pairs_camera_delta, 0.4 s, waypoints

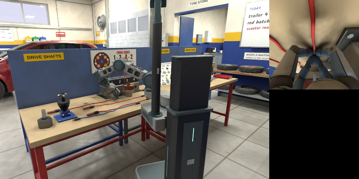R -172 70 1591, 46 71 54, 6 -63 78, 8, tips 0 -18 154, 19 0 155, 0 9 150, -7 0 150. Base. Camera 500, -1 -97 -26

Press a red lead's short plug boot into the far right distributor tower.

position x=+0 y=-16 z=-4 rotation rx=-0.1 ry=+0.5 rz=+0.0 grip=-8 thumb thumb_x=+0 thumb_y=+13 thumb_z=-6 index index_x=-22 index_y=+0 index_z=-12 middle middle_x=+0 middle_y=-10 middle_z=-5 ring ring_x=+9 ring_y=+0 ring_z=-5 | base forward=+0 left=+0 turn_left=+0.0
